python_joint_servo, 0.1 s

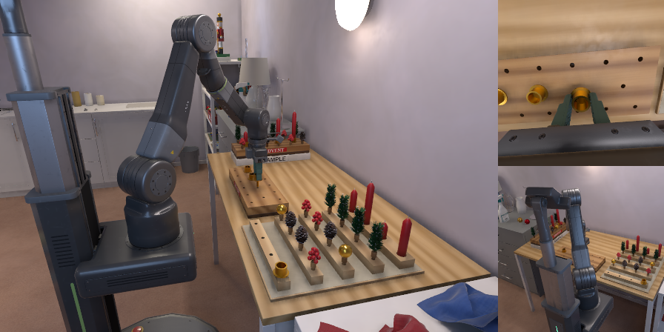R joints -43 38 95 0 47 42, 440 260 98, 0 0 -100, 0 -100 0, 29. Torso joints 410. Base. Camera 163 -826 550, 20 92 -35, 97 -22 -1
arm.servo_j([-0.742, 0.655, 1.656, -0.001, 0.829, 0.740])
arm.gripper.move(0.029)
torso.move(0.410)
base.move(0.000, 0.000, 0.000)

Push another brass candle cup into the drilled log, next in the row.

arm.servo_j([-0.743, 0.679, 1.660, -0.001, 0.800, 0.741])
arm.gripper.move(0.027)
